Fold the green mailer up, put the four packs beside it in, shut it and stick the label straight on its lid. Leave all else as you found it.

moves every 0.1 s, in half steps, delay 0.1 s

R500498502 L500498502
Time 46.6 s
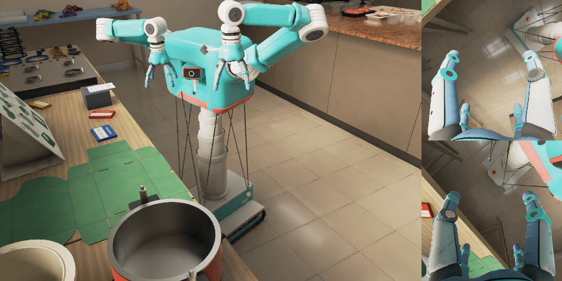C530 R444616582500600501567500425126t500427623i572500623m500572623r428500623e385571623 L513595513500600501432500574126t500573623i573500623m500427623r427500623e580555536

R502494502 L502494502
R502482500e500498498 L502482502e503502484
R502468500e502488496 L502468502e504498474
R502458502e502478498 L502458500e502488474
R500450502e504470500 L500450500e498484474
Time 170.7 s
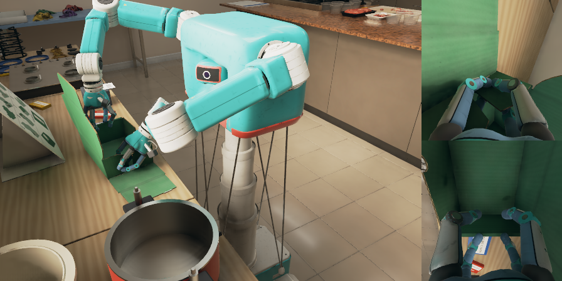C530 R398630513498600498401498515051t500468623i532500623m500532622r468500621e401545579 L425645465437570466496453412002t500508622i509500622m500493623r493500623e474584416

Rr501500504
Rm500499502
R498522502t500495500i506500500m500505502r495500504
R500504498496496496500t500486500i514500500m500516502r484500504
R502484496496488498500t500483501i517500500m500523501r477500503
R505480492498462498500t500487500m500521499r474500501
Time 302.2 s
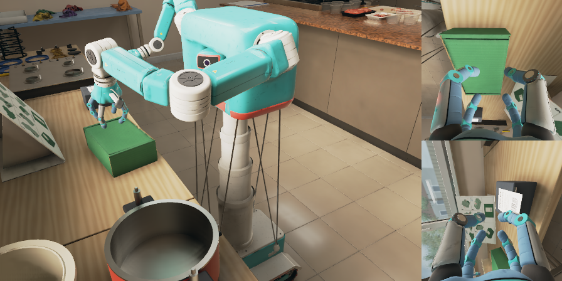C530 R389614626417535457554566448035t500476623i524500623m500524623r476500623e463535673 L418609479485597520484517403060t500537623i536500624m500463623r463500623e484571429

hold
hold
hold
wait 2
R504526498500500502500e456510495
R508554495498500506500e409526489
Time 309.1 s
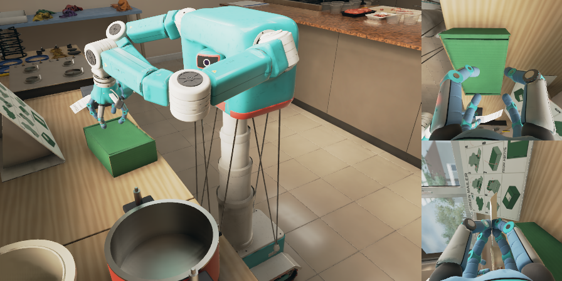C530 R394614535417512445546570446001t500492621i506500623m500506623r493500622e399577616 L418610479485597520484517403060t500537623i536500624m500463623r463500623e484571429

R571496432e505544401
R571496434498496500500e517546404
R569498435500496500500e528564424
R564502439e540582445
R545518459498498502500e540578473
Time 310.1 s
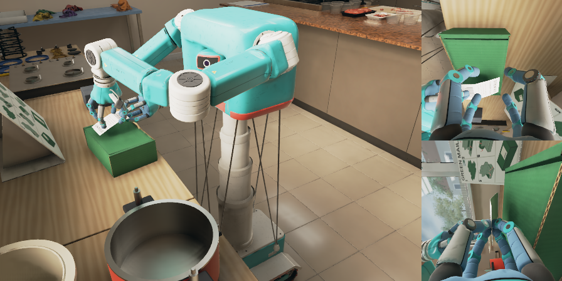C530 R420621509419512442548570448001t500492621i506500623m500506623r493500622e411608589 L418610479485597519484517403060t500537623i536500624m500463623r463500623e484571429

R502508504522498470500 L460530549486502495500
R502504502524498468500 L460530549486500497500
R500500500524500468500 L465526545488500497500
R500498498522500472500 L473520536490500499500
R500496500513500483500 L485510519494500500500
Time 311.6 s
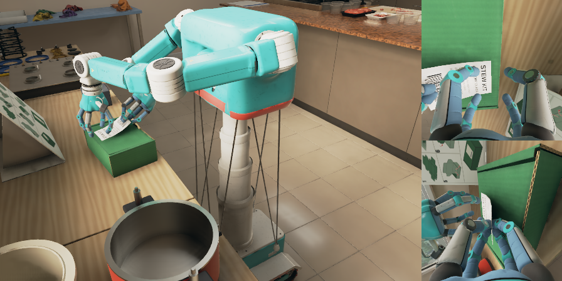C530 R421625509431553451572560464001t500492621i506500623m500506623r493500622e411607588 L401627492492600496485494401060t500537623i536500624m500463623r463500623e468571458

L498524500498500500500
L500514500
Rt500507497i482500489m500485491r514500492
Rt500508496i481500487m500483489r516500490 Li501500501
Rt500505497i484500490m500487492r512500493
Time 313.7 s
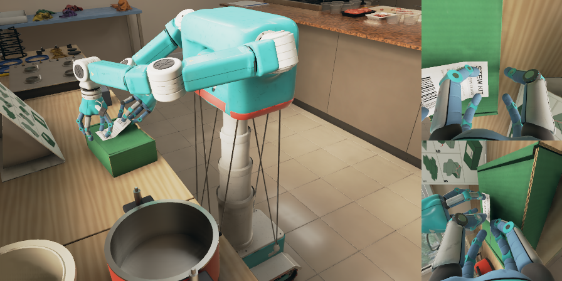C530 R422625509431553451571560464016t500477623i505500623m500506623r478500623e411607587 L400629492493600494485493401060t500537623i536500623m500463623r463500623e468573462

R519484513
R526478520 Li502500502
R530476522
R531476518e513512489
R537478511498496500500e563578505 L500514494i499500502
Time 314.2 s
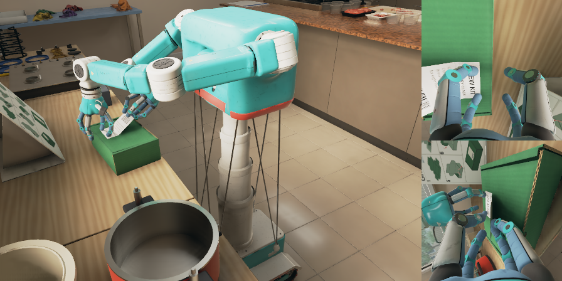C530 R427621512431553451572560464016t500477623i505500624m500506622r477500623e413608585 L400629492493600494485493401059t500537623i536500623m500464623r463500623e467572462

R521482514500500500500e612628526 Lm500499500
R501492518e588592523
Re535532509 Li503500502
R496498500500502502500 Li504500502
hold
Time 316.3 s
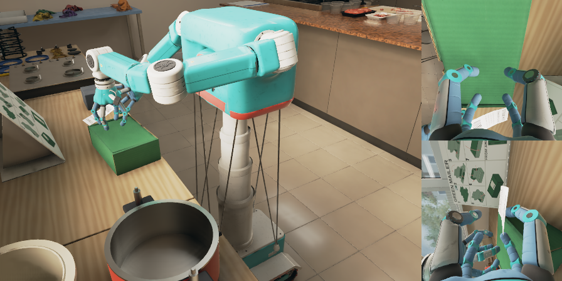C530 R403619534422528444557568454050t500468623i538500622m500532623r468500623e422615630 L413624502498600499485499401060t500537623i537500623m500463623r463500623e469572456

R494498504498500502500i498500501 L515532511
Ri496500501 L504532502
Ri495500501 L502526500
R502498502i495500500 L500514502
Ri495500500
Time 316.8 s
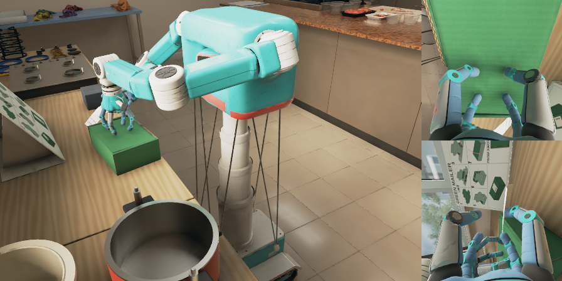C530 R402619535422526443556568454050t500468623i535500623m500532623r468500623e422613634 L416630504500600500485500401060t500537623i537500623m500463623r463500623e470576456

Lr501500500
Ri497500500 Lt500500501
Lr501500501
L500502500
L502486500
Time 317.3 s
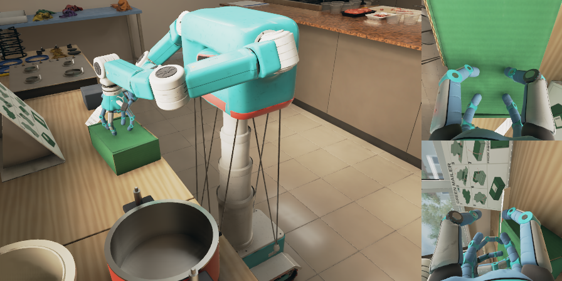C530 R402619535422526443556568454050t500468623i531500623m500532623r468500623e422613634 L416630504500600499485499401060t500537623i537500623m500463623r463500623e470576457

L504468496
L509452487504500502500
L516446475506500506500
L521440460509500507500
Ri501500500 L525436454510500505500
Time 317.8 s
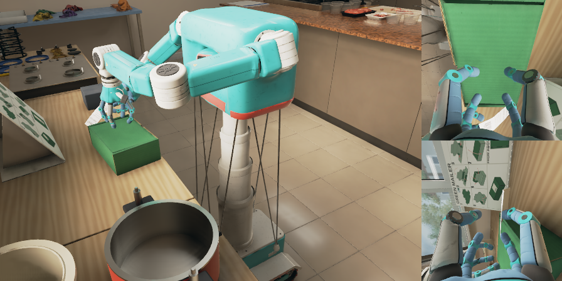C530 R402619535422526443557568454050t500468623i531500623m500532623r468500623e422613634 L418620500497600503485502401060t500537624i537500623m500463623r464500624e471573451

L527434454508500505500
L525438458508500505500
Ri501500500 L519450464506500506500
L514468475504502504500
L507484489
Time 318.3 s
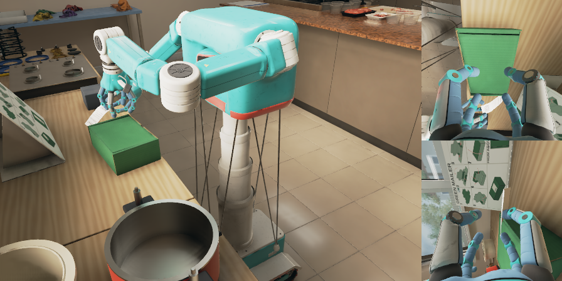C530 R402620535422526443557568454050t500468623i532500623m500532623r468500623e422613634 L423605488492599510484509402060t500537624i537500623m500463623r464500624e479568436

hold
hold
hold
R500476502496502504500 L480496503
R498458506493502509500 L462496505498500502500
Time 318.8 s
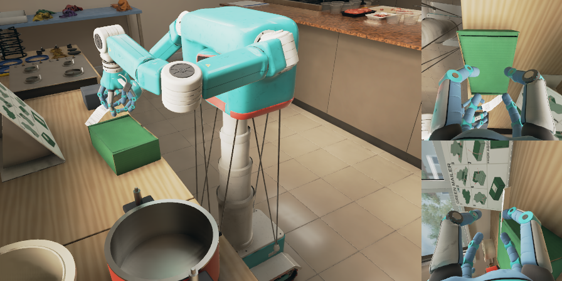C530 R402619535422526443556568454050t500468623i532500623m500532623r468500623e422613634 L423604488492599511484510402060t500537624i537500623m500463623r464500624e480568435

R498458504493502511500 L460498505496502502500
R510466493495498508500e527536492 L468498504
R509470491494500506500e603604486 L472496502498500502500
R515478489496504504500e614610465 L468496502498500502500
R528488474e564566445 L466496507498502502500
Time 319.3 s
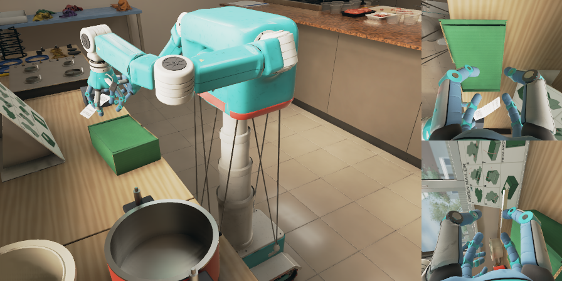C530 R402610534420517443551569449050t500468623i532500623m500532623r468500623e431623632 L413604488491599509483507402060t500537624i537500623m500463623r464500624e475566441

R541494455e525538432 L474498504498502502500
R544498447500500502500
R548498448
R548496448498500502500
R546498448
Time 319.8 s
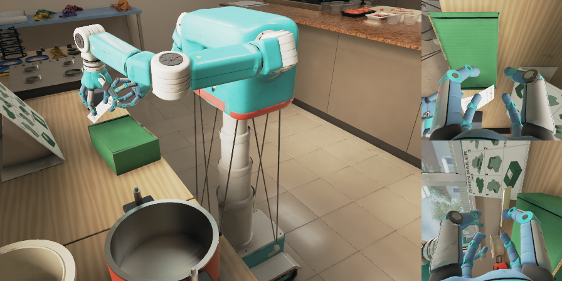C530 R414609521419515443549570448050t500468623i532500623m500532623r468500623e442635614 L409604489490599508482506402060t500537624i537500623m500463623r464500624e473564445

R546498448
R545502453
R541508457
R530518470
R515528485
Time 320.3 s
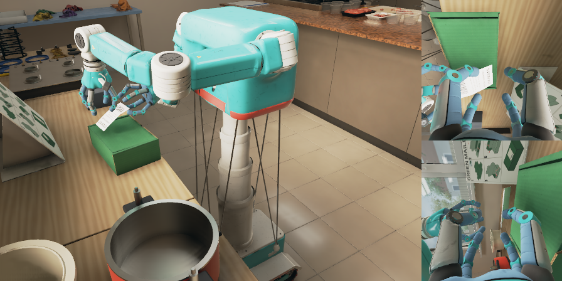C530 R425610508419514443549570448050t500468623i532500623m500532623r468500623e449639598 L409604489490599508482506402060t500537624i537500623m500463623r464500624e473564445

R506532498504500496500i500500499 L500508504
R502530500507500489500 L497522510498500500500
R500524500513500481500 L497530512
R498520500516500475500 L497532512498500500500
R498516498518500475500 L497532512
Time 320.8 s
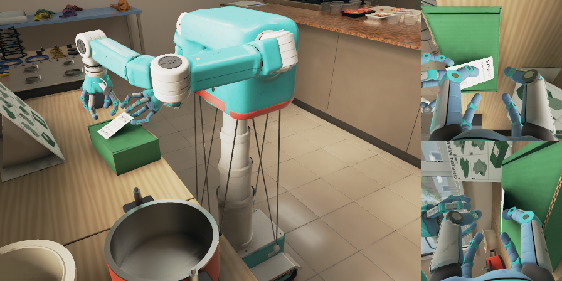C530 R426619507421527445556568453050t500468623i532500622m500532623r468500623e452640597 L408610491490599507482505402060t500537624i537500623m500463623r464500624e472566447

R498512498518498475500i500500501 L497530514e499512508
R498508498516498477500 L499530512498500500500e497508508
R498504498514500479500 L499528510
R500500498509500487500 L499516508
R502496500504500496500 L500504504
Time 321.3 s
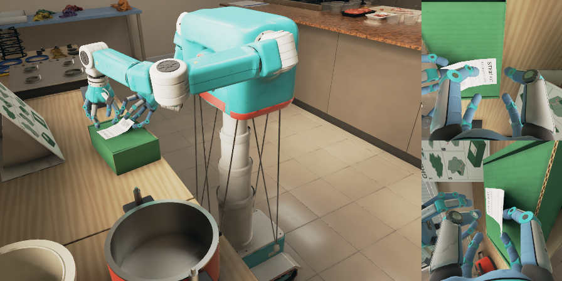C530 R425622507429551451570561463050t500468623i532500623m500532623r468500623e453640589 L407618494490599506482504402060t500537624i537500623m500463623r464500624e471570449

Ri499500500
hold
Ri499500500
hold
hold
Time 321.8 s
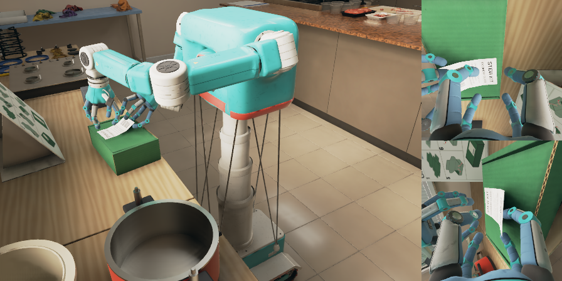C530 R425622507430552451570561463050t500468623i532500623m500532623r468500623e453639588 L407619494490599506482504402060t500537624i537500623m500463623r464500624e471570450

hold
hold
R502498502500504500500 L492512505494498500500
R504498504500506500500 L483526509488498499500
R504496506500508500500i499500499 L479532512486498499500
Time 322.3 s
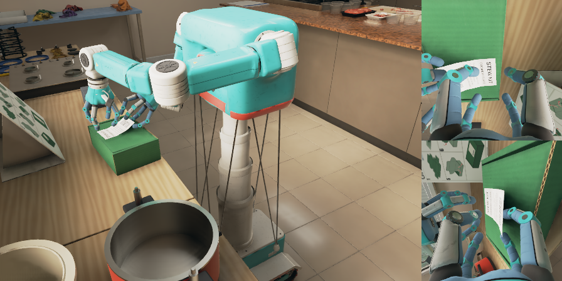C530 R425622507429552453570561461050t500468623i532500624m500532623r468500623e454639587 L405622495490600501483500402060t500537624i537500623m500463623r464500624e470571454

R504496506500508500500 L481532509486498499500
L488528507
R502498502 L494524504496500500500
L498522502
L500518502
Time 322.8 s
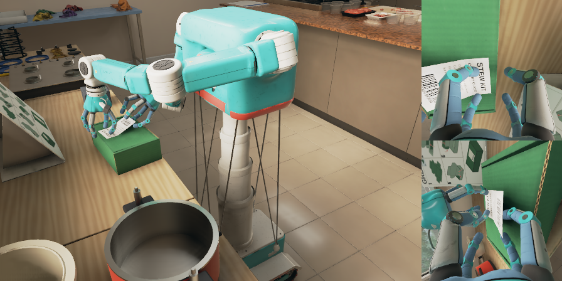C530 R426622508427552455568561459050t500468623i531500623m500532623r468500623e455639587 L402629496491599494483493402060t500537624i537500623m500463623r464500624e468573460

Ri501500500 L502516502i500500501r499500500
hold
hold
R506498504
R510498505 Li501500503
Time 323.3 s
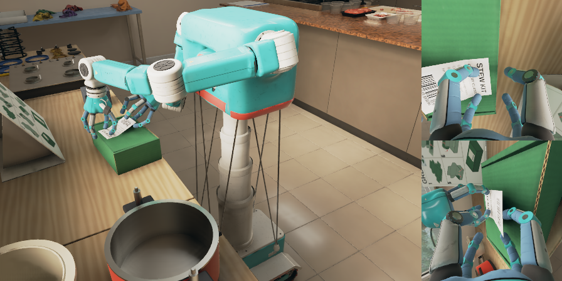C530 R426622508427552455568561459050t500468623i531500623m500532623r468500623e455639587 L402629496492599495483493402060t500537624i536500622m500463623r463500624e468573461

R515496507 Lm500500501
R517496509
R513496507
hold
hold
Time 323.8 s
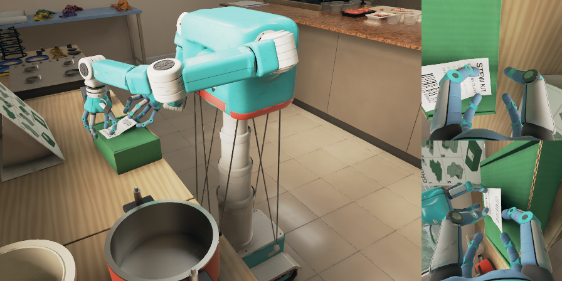C530 R429622509427551455568561459050t500468623i532500623m500532623r468500623e456640587 L403629497492600495483493402060t500537624i536500623m500463623r463500624e468573462

R500498500
hold
Li502500503
R498498498
R496498498
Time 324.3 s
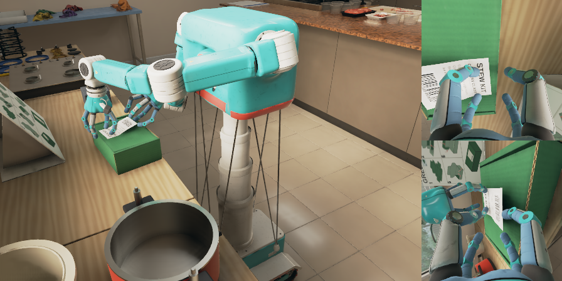C530 R429622509427552455568561459050t500468623i532500623m500532623r468500623e456640587 L403629497492600495483493402060t500537624i536500623m500464623r463500624e468573462

Li503500502m500499500
hold
hold
R502500502
R506500504 Li504500503
R508498503
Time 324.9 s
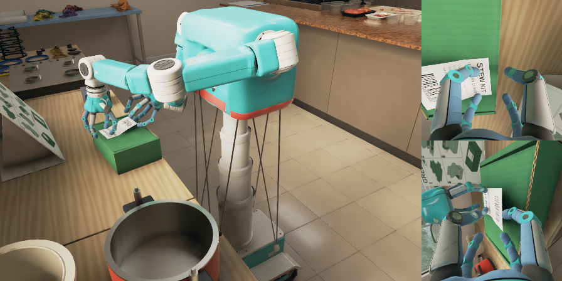C530 R429622509427552455568561459050t500468623i532500623m500532623r468500623e456640587 L403629497492600494483493402060t500537624i536500623m500463623r463500624e468573462

R508498503
R510500503
R510500505 Li505500502
R506498504
hold
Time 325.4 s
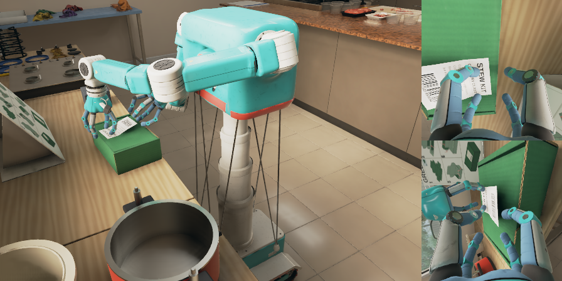C530 R432622510427552455568561459050t500468623i532500623m500532623r468500623e457640588 L403629497492600494483493402061t500537624i536500623m500463623r463500624e468573462

Li506500502
Lm500501500
hold
L498514498500504502500
L498514498500510502500
L498514498498512502500
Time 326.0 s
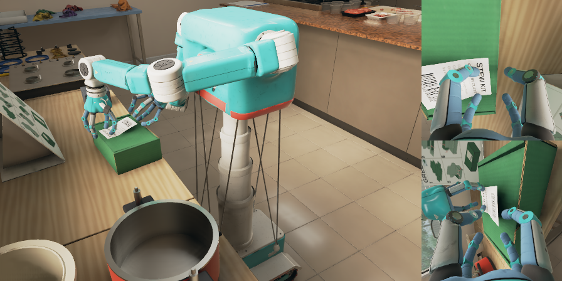C530 R432622510427552455568561459050t500468623i532500623m500532623r468500623e457640588 L402629497493600495482493402060t500537624i536500623m500463623r463500624e468573462

L498514498498510504500
L498514496500506504500
Lm500499500
hold
hold
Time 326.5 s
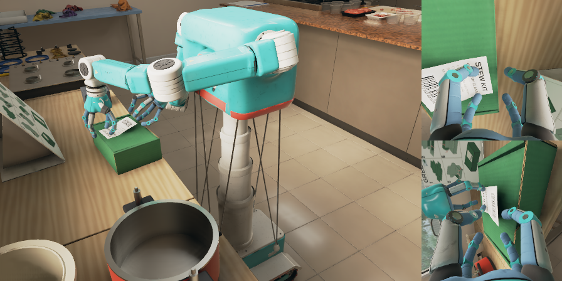C530 R432622511427552455568561459050t500468623i532500623m500532623r468500623e457640588 L402629497492600495475493403060t500537624i537500623m500464623r463500624e468573462

Rt500505500i496500500m500495500r505500500 L498498494
R498496500 L502484494
R492482507m500495500r505500500e510500497 L515474489500500502500
R487468515500498500500t500505500i496500500m500494500r505500500e518502497 L531472486502498500500i498500499
R476470524500490500500t500505500i496500500m500494500r505500500e501502514 L547480478504496496500i496500499
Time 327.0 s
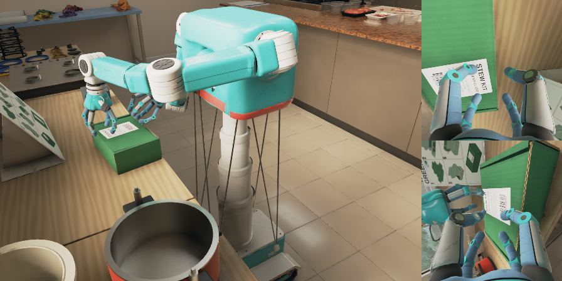C530 R431620511427552455568561459041t500473623i528500623m500527623r473500623e458641587 L404626495492600495475493403060t500537624i541500625m500463623r463500624e468572459

R462480531500482500500i496500500m500494500r505500500 L556490474504496494500i496500499
R449490540500474500500t500505500i496500500m500494500r505500500 L560496471504496494500i497500499
R443496544502466500500t500505500i496500500m500494500r505500500 L562496471504496494500
R445502544502460498500i496500500m500494500r505500500e471494592 L558498474506494494500i499500499
R449506542502458498500t500505500i496500500m500494500r506500500e485492589 L550504476504494494500
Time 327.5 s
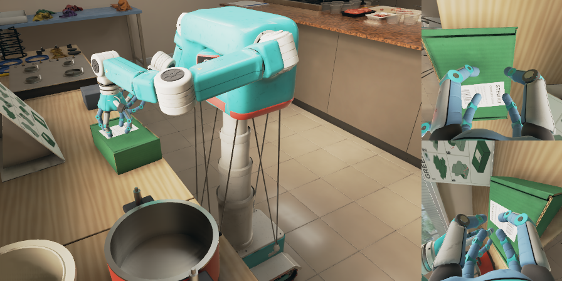C530 R418617521440553440576560477025t500480623i523500623m500519624r480500623e451640600 L420624488497600498479498402060t500537624i537500623m500463623r463500624e475574444

R466510531504452498500t500505500i496500500m500494499r506500499e471480588 L531514486502498496500
R481514517506446498500i496500500m500494499r506500499e452466584 L514524495
R491518511508442497500t500505500i496500500m500494500r505500500e440452581 L504530500500500498500
R496520506508442497500t500505500i496500500m500495500r505500500e439446571 L502528500
R500522502508446497500i496500500m500495500r504500500e449452546 L500516500
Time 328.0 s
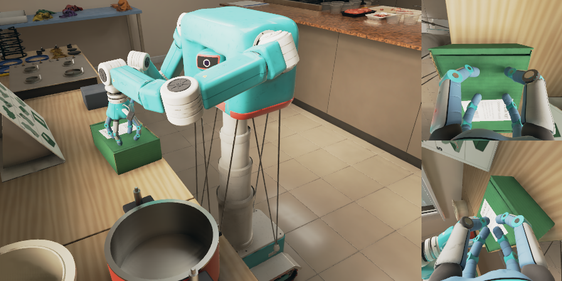C530 R412621527476558422579559519011t500487623i518500623m500511623r487500623e441633624 L425630485500600500481500402060t500537623i536500623m500463623r463500624e479578438

R506524496508450497500t500505500i495500500m500494500r505500500
R511522485506458498500t500505500i495500500m500495500r505500500
R515520481506468498500t500505500i495500500m500494500r505500500
R509512487504482500500t500505500i495500500r506500500
Ri495500500m500496499r506500499
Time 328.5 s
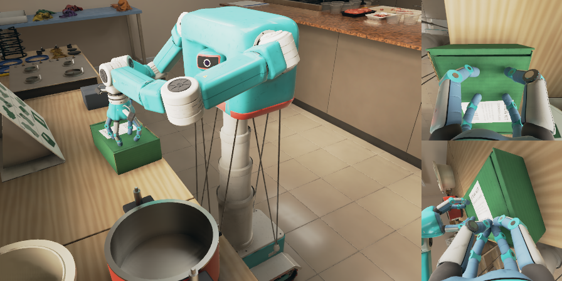C530 R415628524507563423566555551000t500493624i512500623m500506625r491500624e430623629 L425630485499600499481499402060t500537623i536500623m500463623r463500623e479578438

Ri495500500 Lr500500499
Ri494500500
Ri493500499 L500506500t500504500i505500501m500496500r496500500
R498498504t500506497i494500497m500492496r509500496 L500490500t500505500i506500500
R496498506i493500495m500491495r510500495 L496474502t500506500
L481468509500498502500t500503500i503500500
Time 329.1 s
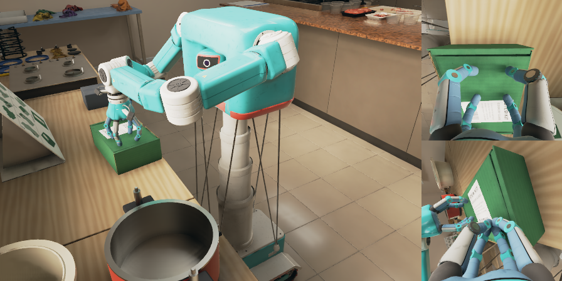C530 R414628524508563423566555552000t500494624i509500625m500506625r492500625e429623628 L425629485500600499481499402066t500540623i540500623m500461623r460500623e479578438

Rt500507497r510500495 L463474519498496504500t500501500i501500500
R500498502 L446484526496494506500t500499500i499500500
L438492527495494508500
Rt500506497i493500497 L438496529495494508500
Rt500505497m500493496r509500496 L442498526495494508500
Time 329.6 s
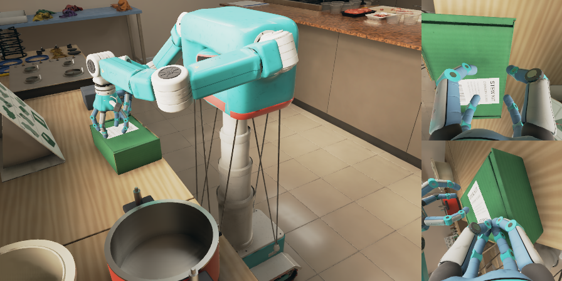C530 R414628525508563423566555551000t500495625i509500624m500506625r492500625e429623629 L410625491495600496486495401068t500541623i541500623m500460623r459500623e471573451

L457508521496496506500
Ri494500497 L475518512
Rt500505497i493500497m500492496r509500495 L490526505
L498528502
L500516502500504502500
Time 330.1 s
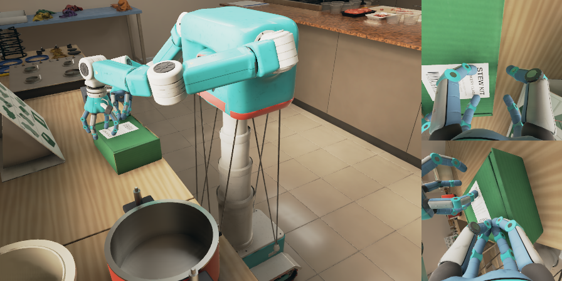C530 R414628525508563423566555552000t500494624i509500624m500506625r492500625e429623629 L404629494492600494488493401068t500541623i541500623m500460623r459500623e468574459

Ri493500496m500492495 L498512502500510502500
L498512504500514502500
L498512502498514502500i499500502
Rt500505497 L498512500498510502500m500498501
Lm500497501
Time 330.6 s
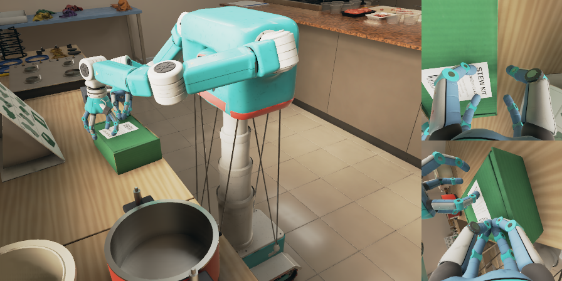C530 R414628525508563423566555551000t500494624i508500624m500506624r492500625e429623629 L403629495492600495478493403066t500541623i542500622m500461623r459500623e468574460

Rm500493496 Li498500502
Rt500505497r508500496 Li497500502
R498496502t500504497i494500497 L500510498m500496500
R493482517t500497499i501500499m500501499r499500498 L500494498m500495500
R486466533t500484500i514500500m500516500r484500500 L502480500i497500502e501484488
R479456546498504500500t500477500i522500500m500526499r475500499 L513470509502498502500i498500501m500499500
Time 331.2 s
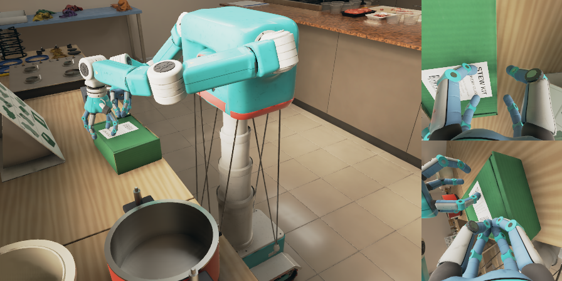C530 R413626527508563423566555551001t500493623i509500624m500507624r491500624e429622630 L403629495492600494478493403069t500541623i540500624m500458623r459500623e468574460

R476454552498510500500t500477500i521500500m500525500r476500500e503480540 L528470520504494498500i500500499m500501500
R470454556496514500500t500485499i515500500r484500499e509482541 L542482531506492494500i501500499m500502500
R464452559496516500500r493500499e511480545 L549492536505490492500
R464454559496518500500m500503500 L551498538505488492500
R468456555496516498500 L549502536505488492500
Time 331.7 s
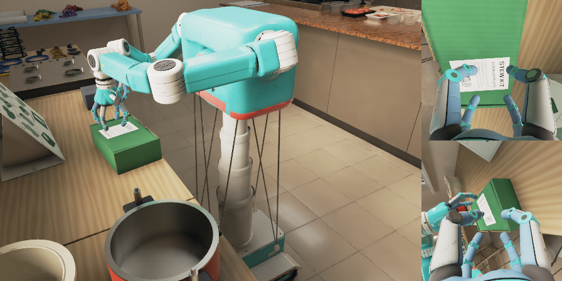C530 R404613542499561421571557542051t500468623i531500623m500532624r468500623e430616641 L412624502497600498484497401069t500541623i540500623m500459623r459500623e469572457

R475464544496512498500 L534516524
R480476530498510500500 L513528509502498498500
R489486515t500501501m500499500r501500500 L502532502
L500526500
L500514502
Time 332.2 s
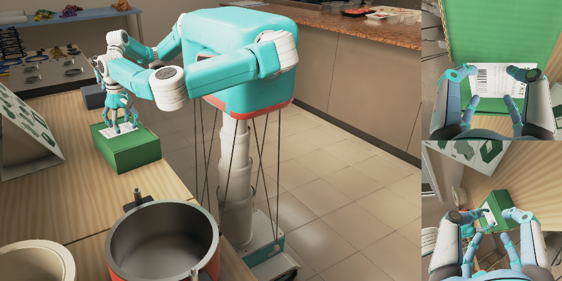C530 R399606550492559420575557534051t500468623i532500623m500532624r467500623e431611649 L418630507500600500489500401069t500541623i540500623m500459623r459500623e470577456

hold
hold
L502492500
L502476500t500499501
L504458496502502500500
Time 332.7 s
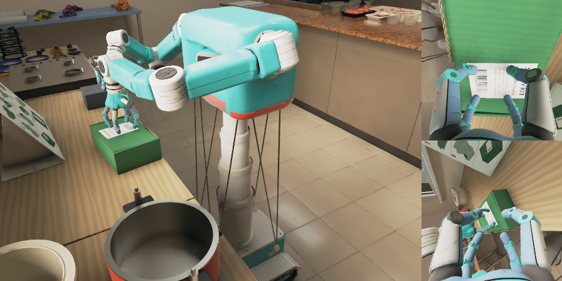C530 R399607550492559420575557534050t500468624i532500623m500532624r468500623e431611649 L418629507500600500489500401069t500541623i541500623m500459623r459500623e470577457

L507450489502502502500
L512442477504504504500
L518436467506504506500
L521432462508506505500
L523430462508506505500
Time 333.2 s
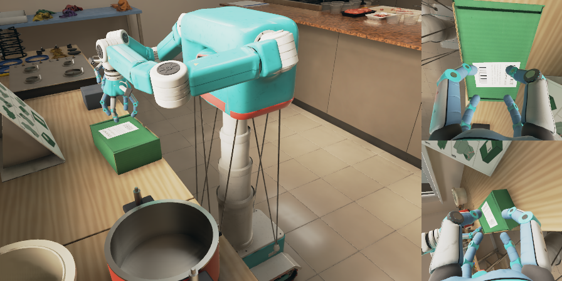C530 R399607550492559420575557534050t500468624i532500623m500532624r468500623e431611649 L421615501497600504486503401068t500540624i541500623m500459623r459500623e472571449

L523430462508506505500
L521434464506506506500
L516446471504504504500
L513460481504502502500
L507478491
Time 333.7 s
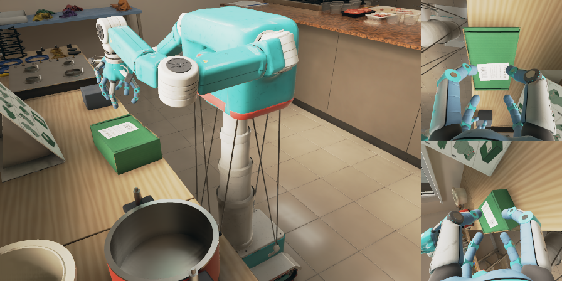C530 R399607550492559420575557534050t500468624i532500623m500532624r468500623e431611649 L426598492493599511481509402068t500540624i541500623m500459623r459500623e478565437

hold
hold
L500498500
L500498500500500502500
hold
L502498502500500500500
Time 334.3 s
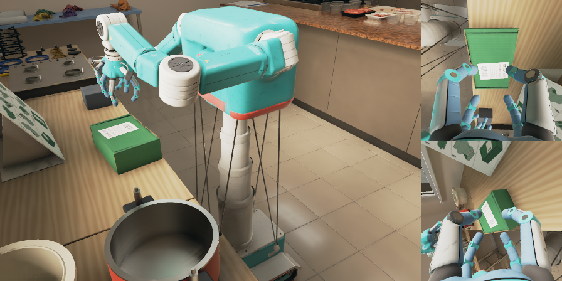C530 R399607550492559420575557534050t500468624i532500623m500532624r468500623e431611649 L426597491492599512481510402068t500540624i541500623m500459623r459500623e478564436

hold
hold
L502496500
hold
hold
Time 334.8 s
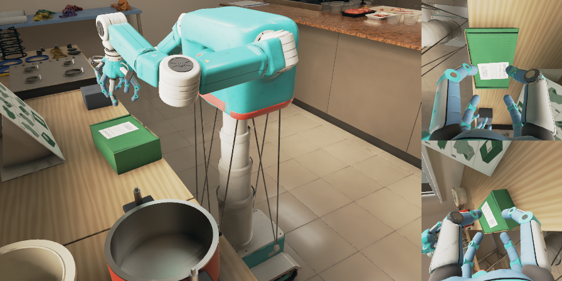C530 R399607550492559420575557534050t500468624i532500623m500532624r468500623e431611649 L426597491492599512481510402068t500540624i541500623m500459623r459500623e478564436

hold
hold
